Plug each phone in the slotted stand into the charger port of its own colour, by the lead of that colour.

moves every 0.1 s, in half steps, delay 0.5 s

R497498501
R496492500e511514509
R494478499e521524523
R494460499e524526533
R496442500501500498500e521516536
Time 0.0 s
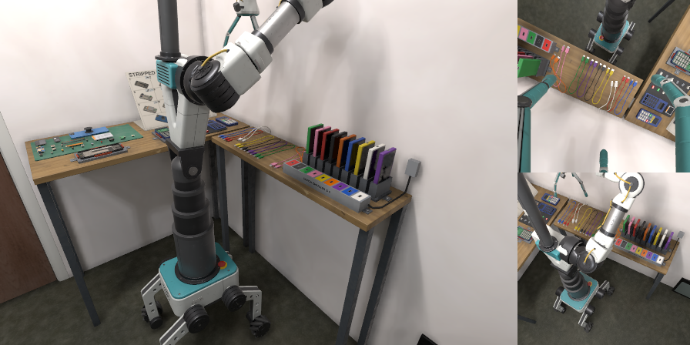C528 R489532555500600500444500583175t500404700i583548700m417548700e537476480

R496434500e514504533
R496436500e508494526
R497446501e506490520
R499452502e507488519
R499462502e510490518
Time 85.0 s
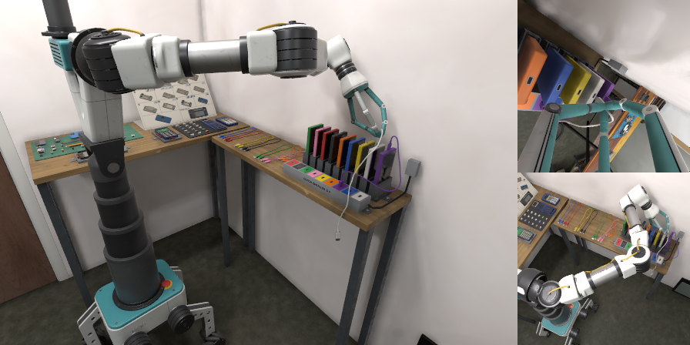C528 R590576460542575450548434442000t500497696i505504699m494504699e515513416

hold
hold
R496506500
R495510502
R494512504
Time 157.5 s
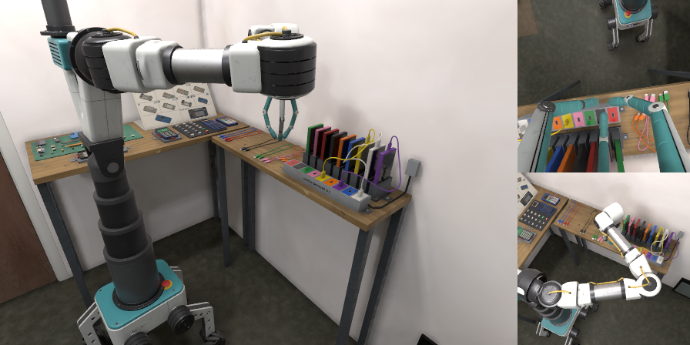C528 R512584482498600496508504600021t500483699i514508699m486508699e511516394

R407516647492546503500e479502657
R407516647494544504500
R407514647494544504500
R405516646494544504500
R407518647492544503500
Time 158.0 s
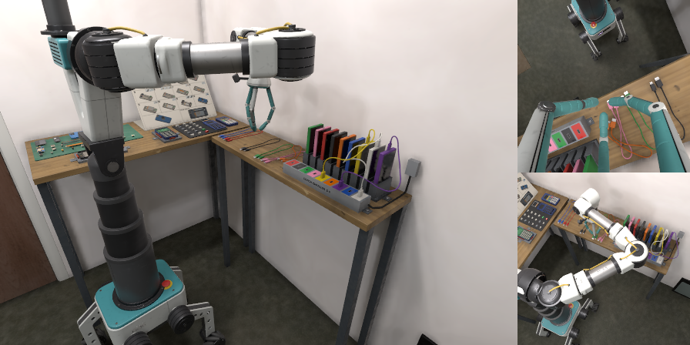C528 R493587513493599490539512591021t500483699i514508699m486508699e514515430

R412522645492544503500e423514641
R428534634492536503500
R448548619493526506500
R470562600494514508500
R486572588494506508500
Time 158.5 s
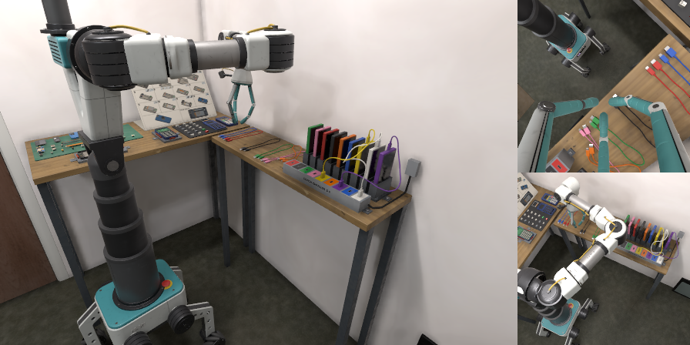C528 R474591544486598487565519573021t500483699i514508699m486508699e505517464

R494574576494502508500
R497568565494500508500
R498546543
R499524522
hold
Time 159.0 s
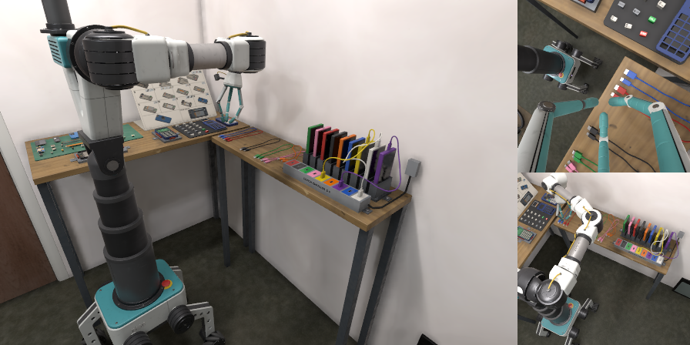C528 R463601568479596483576527559021t500483699i514508699m486508699e487524489

hold
hold
hold
R494512504t500504500i496498500m504498500
R490528508
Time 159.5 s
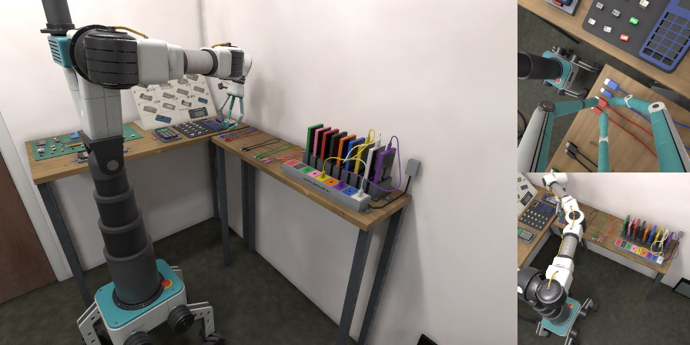C528 R463611577475595480575532558021t500483699i514508699m486508699e473530499

R484540510t500504500i496498500m504498500
R486542511t500502499i497498499m503498499
R488536508501498498500t500509497i489494496m510494496
R493530501t500501500i498499500m502499500
R496520500t500506498i491495497m508495497
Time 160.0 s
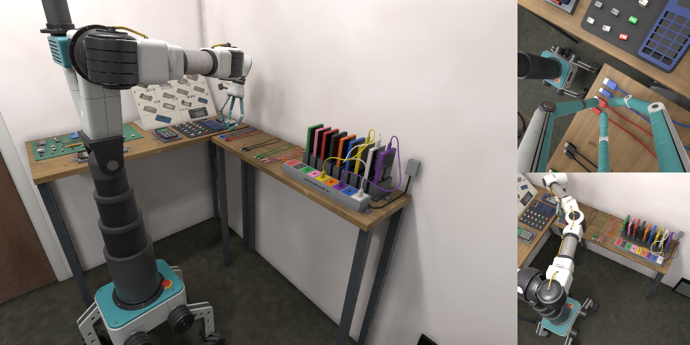C528 R463613578475595481575531558014t500486699i512507699m488507699e472531500

R496514498t500497502i504502502m497502502
R496508498
R494504495
R486502492500504500500m498501501
R478502486500506500500e534498478
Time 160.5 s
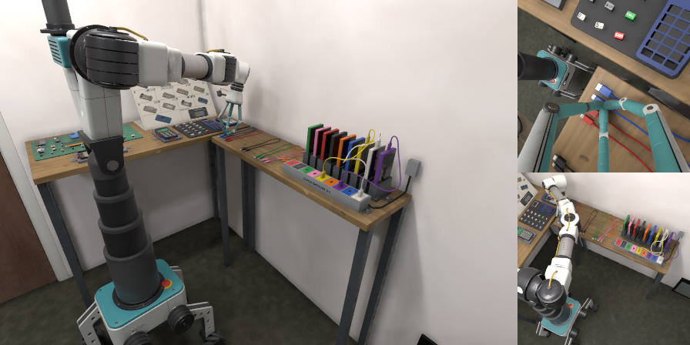C528 R461620579476595481574531559001t500492698i505503698m494503698e466535503

R470502480
R465502475
R463502474500500500500t500499501
R465502475500496500500
R473502481t500498501
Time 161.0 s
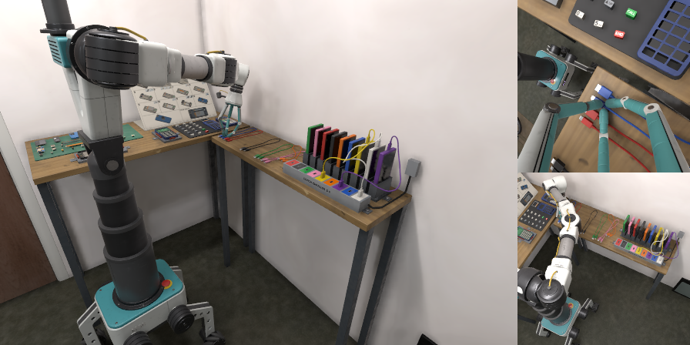C528 R460621579476595481575531558008t500490699i509505700m491505700e468536501

hold
hold
Rm500499500
hold
hold
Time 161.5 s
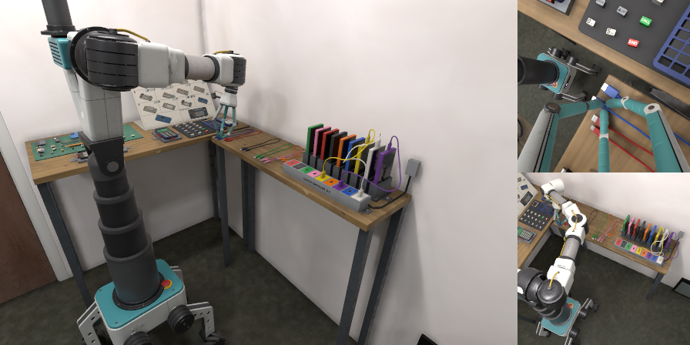C528 R454621574476595482575530558009t500490700i509505700m491506700e476535497

R497502497500514500500
R495502496500526500500t500501500
R494502495500526500500
R490502493t500501499
R485502493
R484502493501502498500
R484500491507500490500m500499500
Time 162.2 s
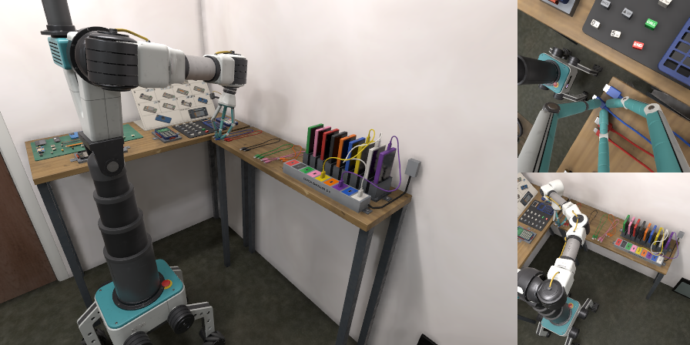C528 R454621574475595482577531556010t500488700i509505700m491506700e477535495

R484500491513500482500
R484500491520500476500e535482472
R486500492521500474500e532480473
R486502492521500472500t500501501e529478476
R486500492521500472500e525478478
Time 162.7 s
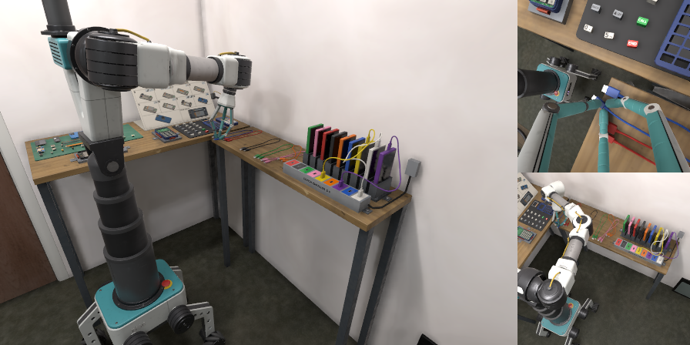C528 R452621573474595485582530549008t500489699i509505699m491505699e480536493

R486500492521500472500
R488500492521500474500m500501500
R492500494515500481500
Rt500502499
hold
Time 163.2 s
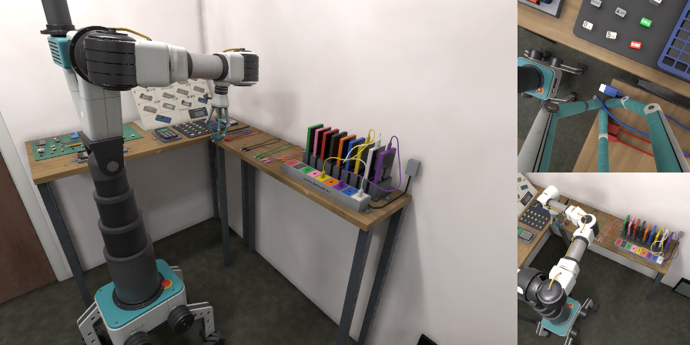C528 R451622572491600498585508551009t500489700i509505700m491504699e487531488

hold
hold
hold
Ri496498500m503498500
Rt500501500i495497500m504498500
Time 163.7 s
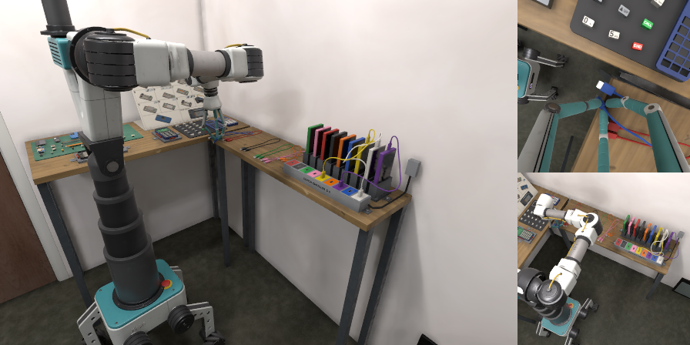C528 R450622572505599509585491551009t500489700i510505700m490505699e489529486

R497498501i499500500m505498500
Rm505497499
Rt500503499i496498498m503498499
Rt500509497i488493496m510494496
Ri489493496
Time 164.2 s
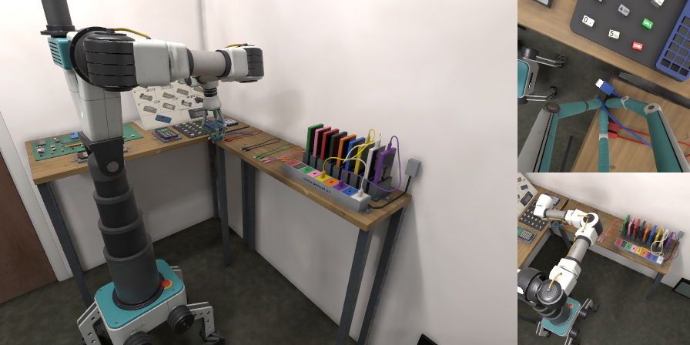C528 R450622572506599509585490551008t500489700i509505700m491505700e489529486

Rm509495496
Rt500507498i492495497
hold
hold
hold
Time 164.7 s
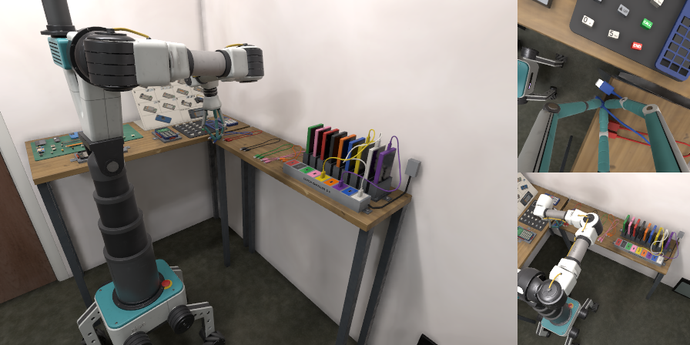C528 R450621572506599509585490551001t500490699i504503699m494503700e489529486

R496498498
R488488492
R480476486
R472460480
R471448478
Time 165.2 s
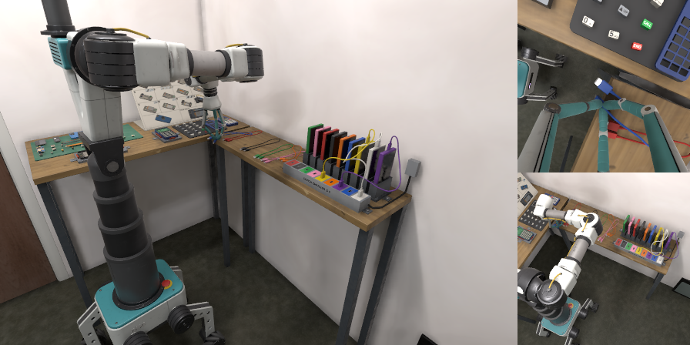C528 R450621572506599509585490551001t500491699i504503699m494503700e489529486

R469436477
R472434480
R480452486e503470497
hold
R495492498
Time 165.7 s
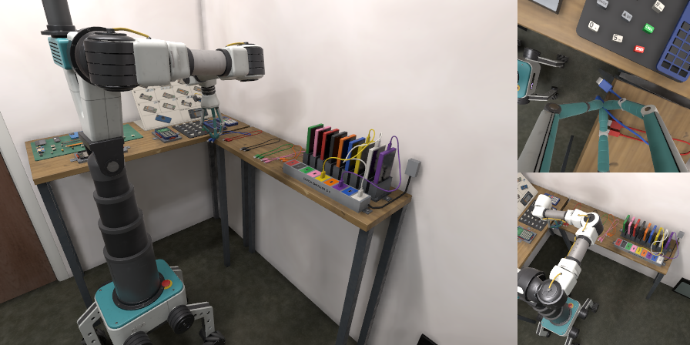C528 R448617570506599509585490551001t500492699i504503699m494503700e490526485

hold
hold
hold
hold
hold
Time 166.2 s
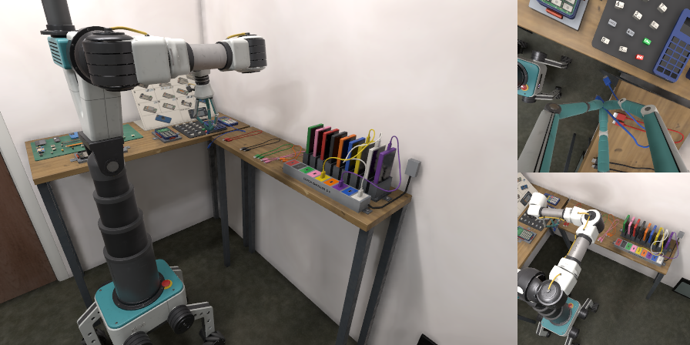C528 R444608567506599510585490551001t500492699i504503699m494503700e491521485

hold
hold
hold
hold
hold
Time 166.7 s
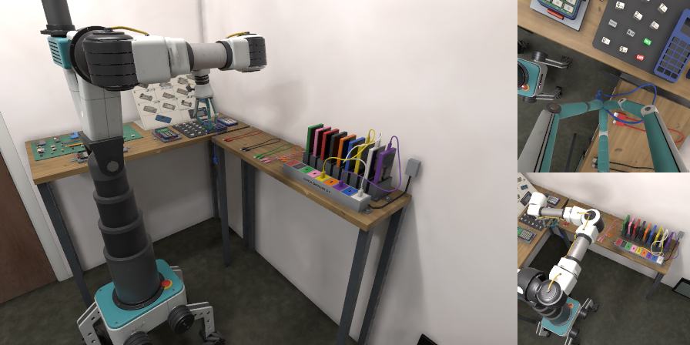C528 R444608567506599509585490551001t500492699i504503699m494503700e491521485

hold
hold
hold
hold
hold
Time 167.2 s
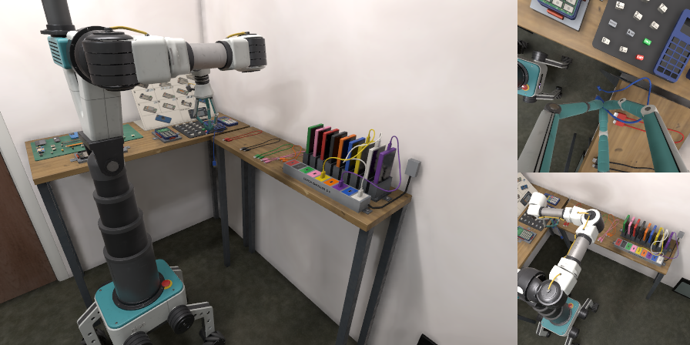C528 R444608567506599509585490551001t500492699i504503699m494503700e491521485

hold
hold
hold
hold
hold
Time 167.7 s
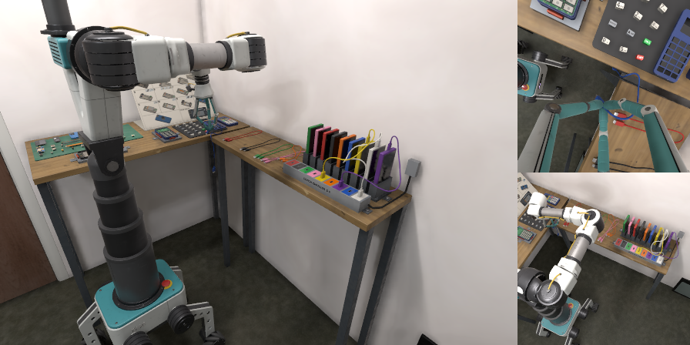C528 R444608567506599509585490551001t500492699i504503699m494503700e491521485

hold
hold
hold
hold
hold
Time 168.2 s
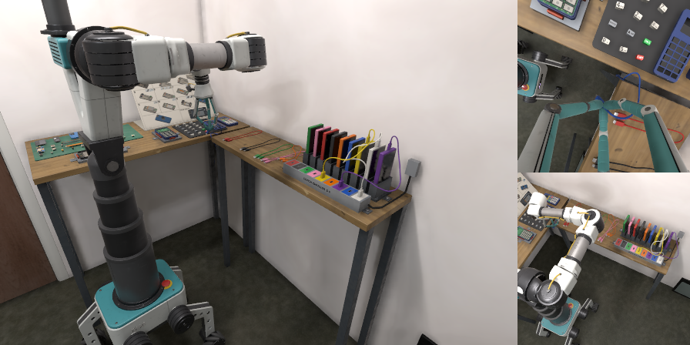C528 R444608567506599509585490551001t500492699i504503699m494503700e491521485

hold
hold
hold
hold
hold
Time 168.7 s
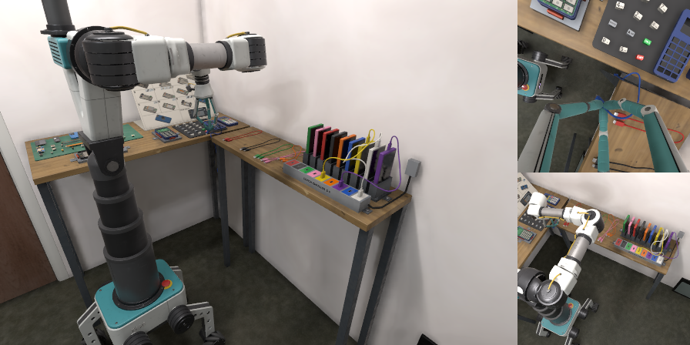C528 R444608567506599509585490551001t500492699i504503699m494503700e491521485

hold
hold
hold
hold
hold
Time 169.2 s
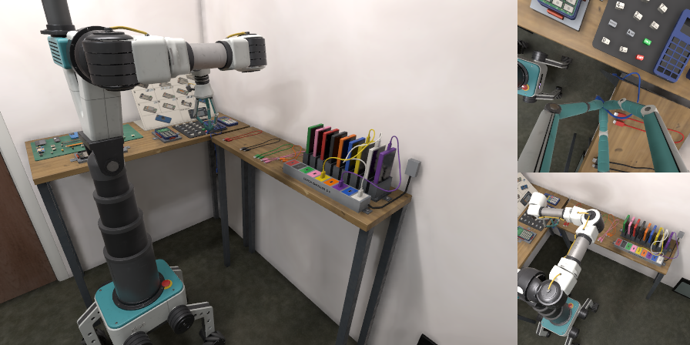C528 R444608567506599509585490551001t500492699i504503699m494503700e491521485

hold
hold
R489466495497500501500
R481430489494500504500
R470388484492500507500
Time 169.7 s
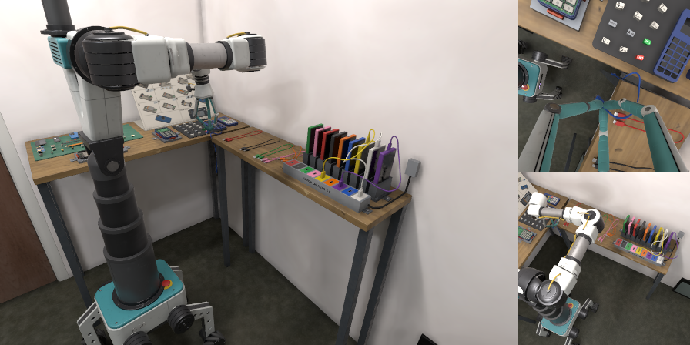C528 R444608567506599509585490551001t500492699i504503699m494503700e491521485

R466366478489502510500e495434502
R470354469486502511500e497426497
R480358456484504510500e502424486
R515388428488512508500
R553422399491522505500m509495496
R584460378495528502500
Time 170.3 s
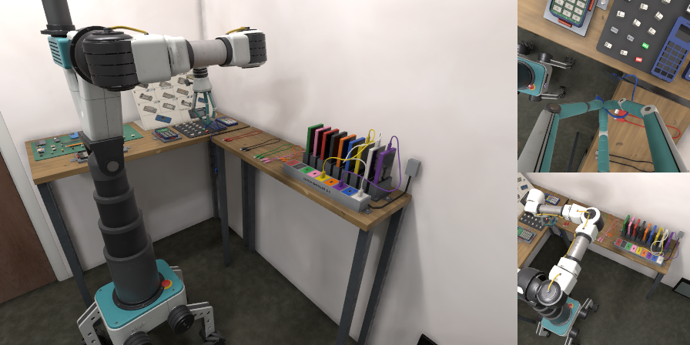C528 R441596565503600506586494551001t500492699i504503699m494503700e491514485

R599480369496530500500
R604492367496530500500
R606496368496530500500
R605498370496528500500e554504342
R605498370496528500500e542506339
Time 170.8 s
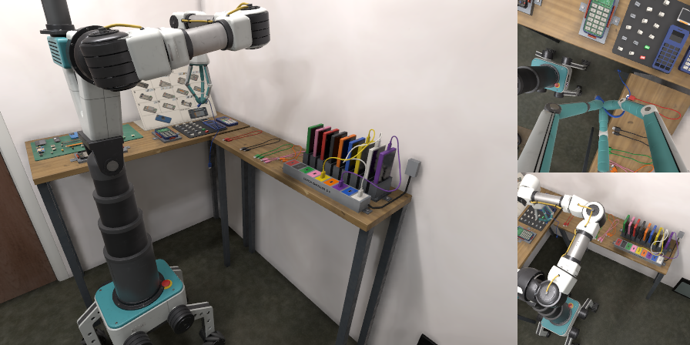C528 R443573551497600499590503544001t500492699i504503699m494503700e498502472

R605496370496528500500e531508336
R605496370496530498500e519510333
R605496370496530498500e507512336
R605496370496528498500e496518335
R605496370496528498500e485522339
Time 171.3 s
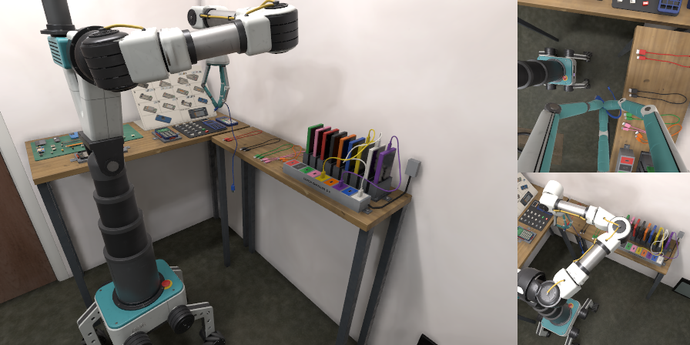C528 R465571523496600498597504524001t500492699i504503699m494503700e512503440

R605496370496528498500e475520348
R605496370496530498500
R605496370496528498500
R605496370496528498500
R607496371496528498500
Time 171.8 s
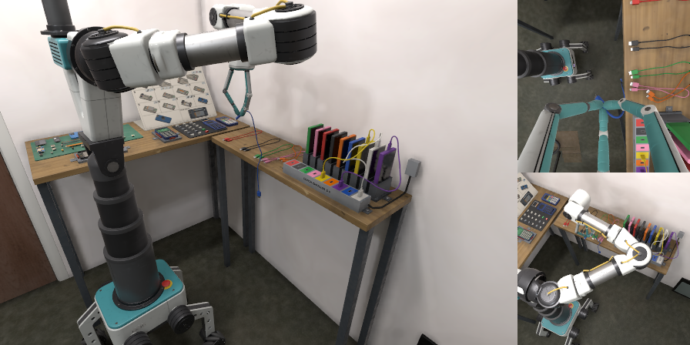C528 R488571496496600497600504503000t500492699i504503699m494503700e513506406

R607496371496530498500
R610496379496532498500
R611494406493534490500
R612494443488538479500
R607492492481542465500e519492535
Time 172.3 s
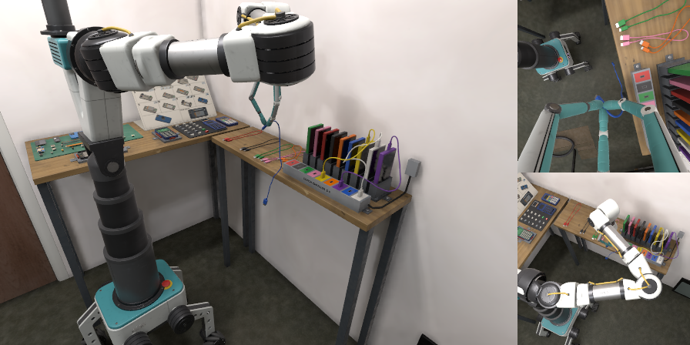C528 R511571468495600497598504483000t500492699i504503699m494503700e505511378

R601492529477548454500t500506498e538486570
R594490558473548448500e549482599
R592492573473548448500
R588496577474542451500
R584500576474534455500
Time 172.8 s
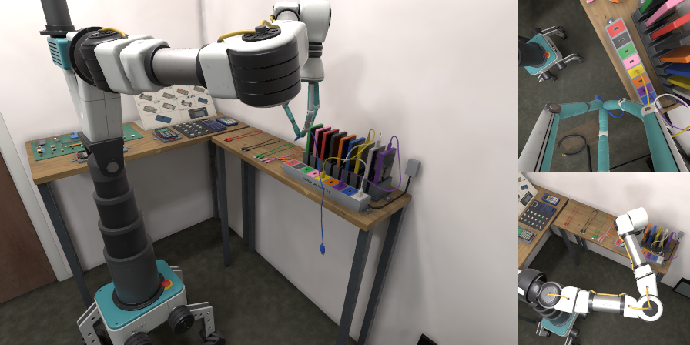C528 R535570448500600493591497459000t500492699i504503699m494503700e501514370

R579502573475526462500e529474630
R576504570477522468500e519458632
R576502570478518470500e511460635
R572504564479516473500
R556516552483512479500
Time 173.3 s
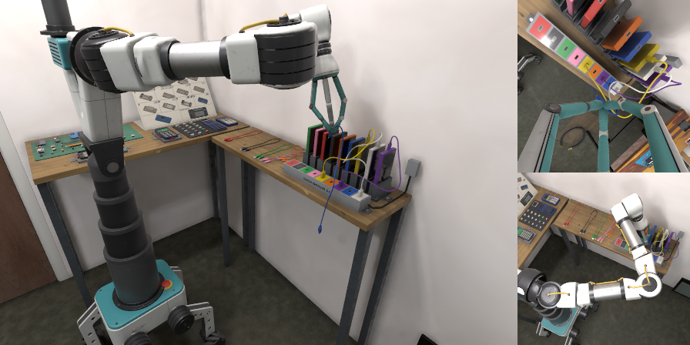C528 R557569458526592470566461436000t500492699i504503699m494503700e511511395

R535528534490508484500
R515526516
R505512504498500495500
hold
hold
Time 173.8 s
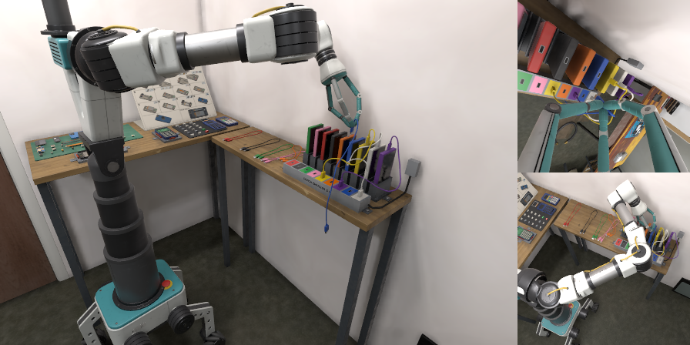C528 R574570471538578451545438436000t500492699i504503699m494503700e514506422

hold
hold
hold
hold
R496496500
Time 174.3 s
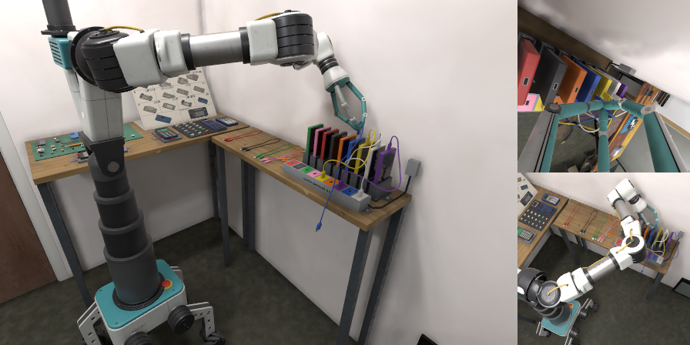C528 R578573473541574447541433437000t500492699i504503699m494503700e514508427

hold
hold
R496504500
R495510502501502498500
R495514502
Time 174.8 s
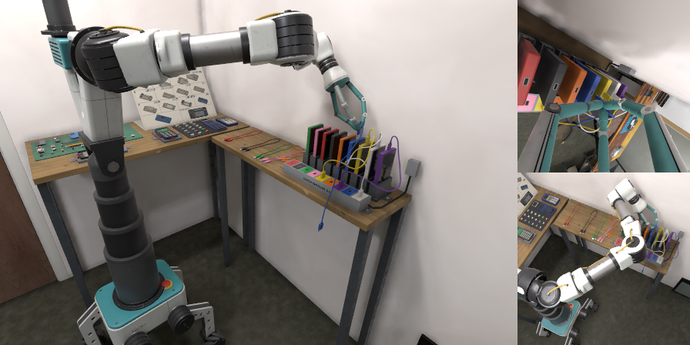C528 R578573474541574447541433438000t500492699i504503699m494503700e514508427

R497512503
R497510501
R496510500
hold
Rt500507498i490494496m511494495
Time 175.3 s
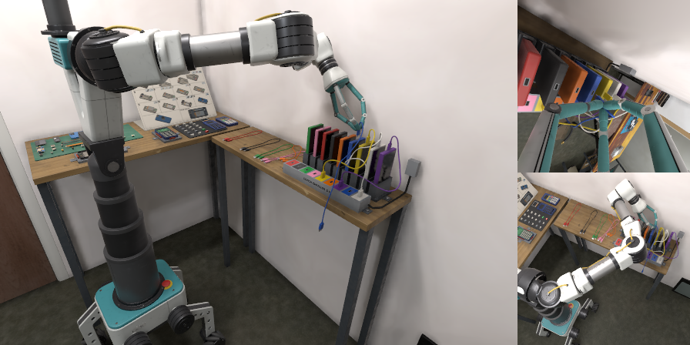C528 R578575474541574447540433437000t500492699i504503699m494503700e514509427

Rt500508497i489493495m512493494
Rt500509497i488492495m513492494
R498500499t500507497i489492495m512493495
Rt500508497i488491494m513492494
R497502501t500509496i486490493m514491493
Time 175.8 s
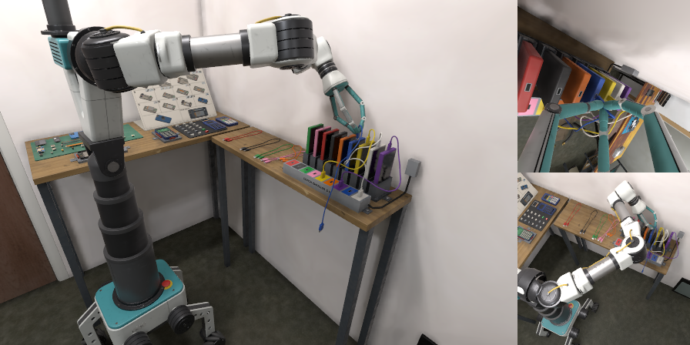C528 R578577474541574447539433437000t500493699i504504699m494503700e514510427

R497506503t500510497i485489493m516490493
R497510503t500511496i484488492m517490492
R498514504t500512496i482487491m518489491
R498518504500500500500t500512495i481486490m520487490
R498520505t500513495i480485490m521486489
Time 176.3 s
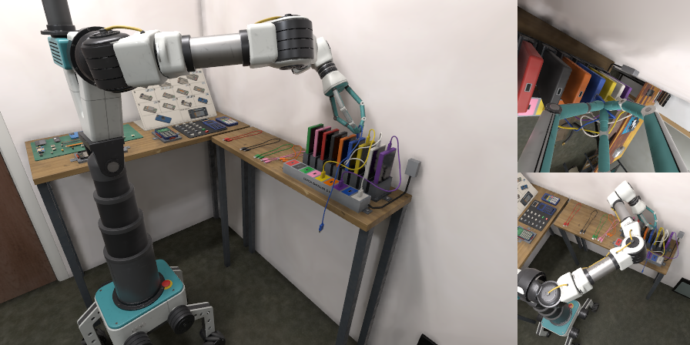C528 R578577474541574447539433437000t500494698i504504699m495503699e514510427

Rt500513494i479484488m522485488
R498514504t500514494i478483487m524484487
Rt500514494i477482487m525483486
hold
hold
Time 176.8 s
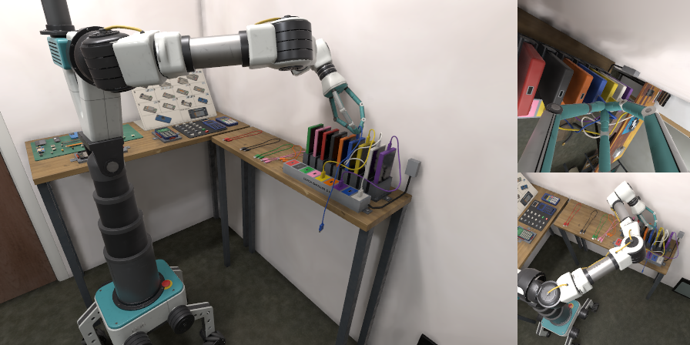C528 R578579474541574447539433437000t500496697i503506699m495505700e514511428

R499504497
R502496496
R502490495
R502488495
R499488497
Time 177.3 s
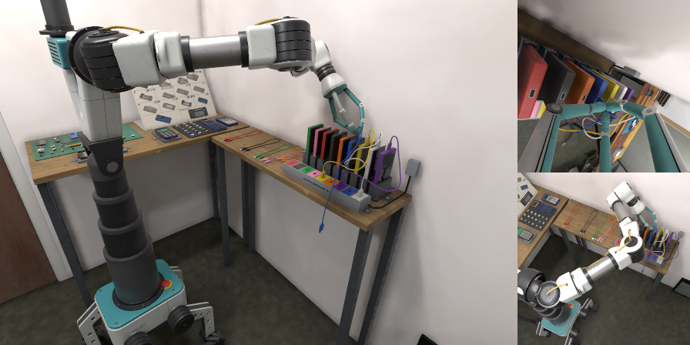C528 R578579475542574447539433437000t500498696i503507699m495506699e514511429

R496490498t500512496i480484489m522486489
R496490500t500510497i482486491m519488491
Rt500512496i480485489m522486489
Rt500515494i477484487m524485487
Rt500516494i476483486m525485486
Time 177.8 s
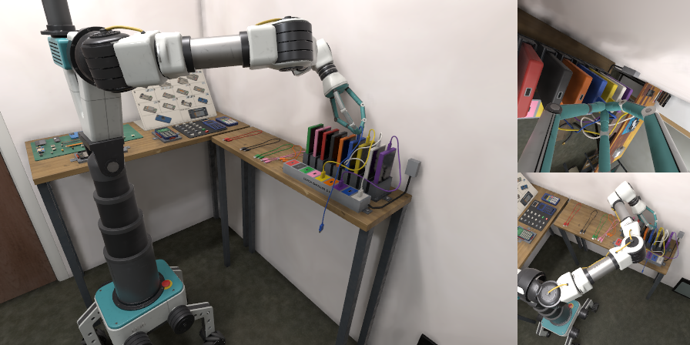C528 R579578474541574447540433437000t500496697i503505699m495504699e514511428

hold
hold
Rt500513495i479485488m522486488
Rt500503499i492492494m510494494
Rt500492502i506501499m496502499
Rt500488502i511504500m491505500
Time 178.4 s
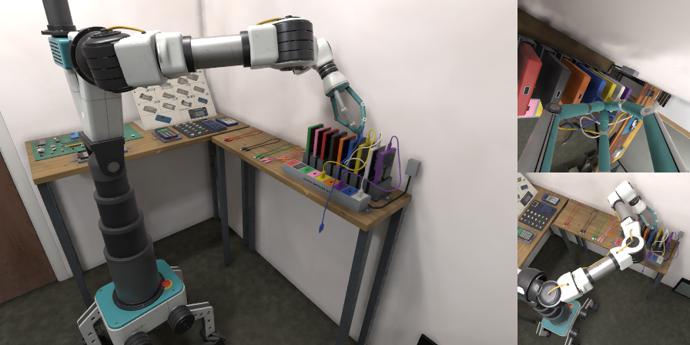C528 R579577474541574447540433437000t500496697i503505700m495504700e514510428

Rt500488503i512505501m489507501
Rt500493501m492506501
Rt500499500i502501500m498501500
hold
hold
hold
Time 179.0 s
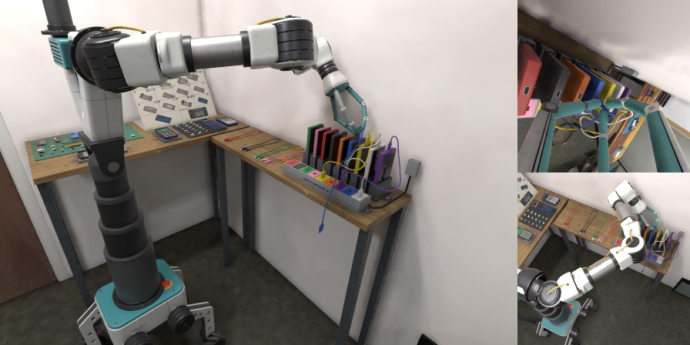C528 R579577474541574447539433437018t500484699i513507699m487507700e514510428

R498498499504494506500
R499498497508490512500
R500496496510486518500e500488471
R500496496511486518500
R501496498508488512500
hold
R497496501501498503500
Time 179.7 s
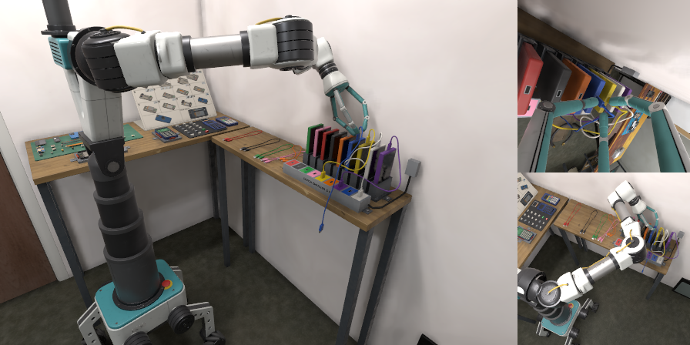C528 R579578474540576449543435437022t500483699i515508699m485509700e514510426

hold
hold
hold
Rt500505500i496498500m505497500
hold
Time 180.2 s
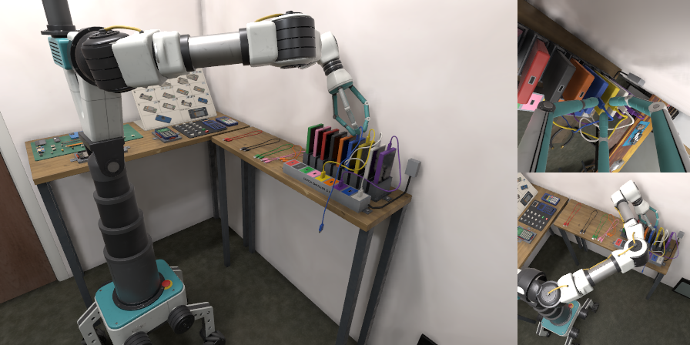C528 R579578474537582456553442437022t500483699i515508699m485509700e514508422

Rt500505500i496498500
Rt500505500i496498500m505497500
Rt500505500i496498500
Rt500505500i496498500m505497500
Rt500499500i496497500m505497500
Rt500499500i496497500m505496499
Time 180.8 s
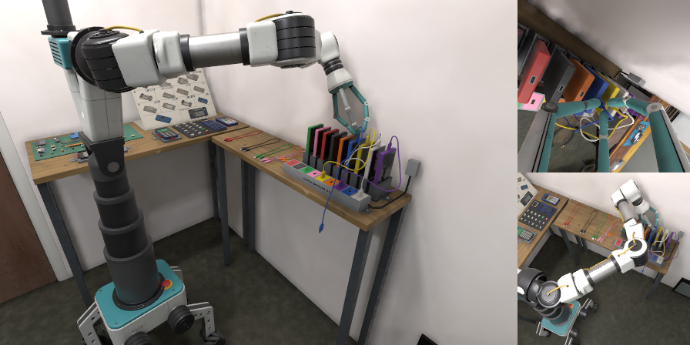C528 R579578474537582456553443437012t500488699i511506699m490506700e514508423

Ri495497500m506496499
Ri495497500m507496499
Ri494497500m507496499
Ri493497499m503498498
Rt500509497i488494494m514492493
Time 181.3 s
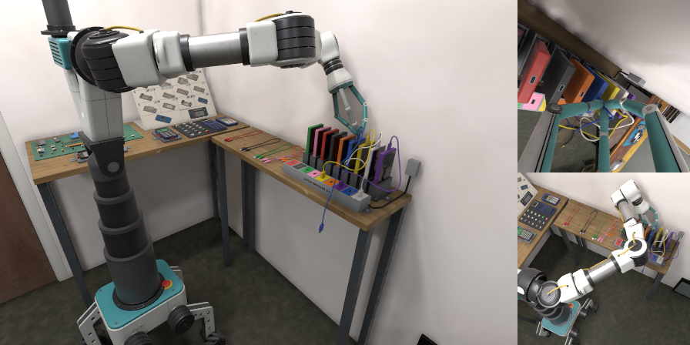C528 R579577474537582456552442437003t500491700i506503700m494504701e514508423

Rt500517494i478488489m523487488
Rt500521491i471484484m531483484
R496502498
R496506500
R494510499
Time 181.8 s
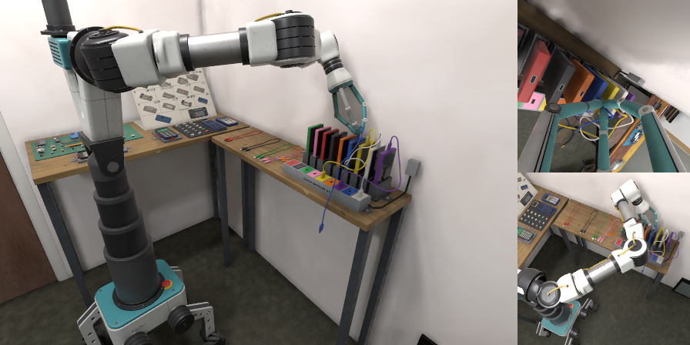C528 R579577474537582456552442437001t500492699i504502701m494503701e514508423

R493514501
R493514501
hold
hold
hold
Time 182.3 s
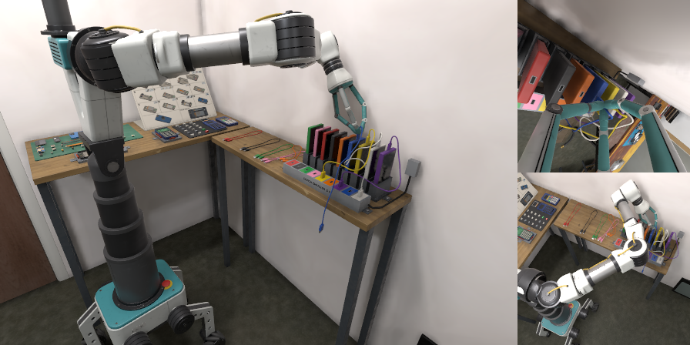C528 R579578475537582456552442437000t500496698i504503701m495504700e514508423

R497504497
R498498495
R500494496
R500492496
R497492497
hold
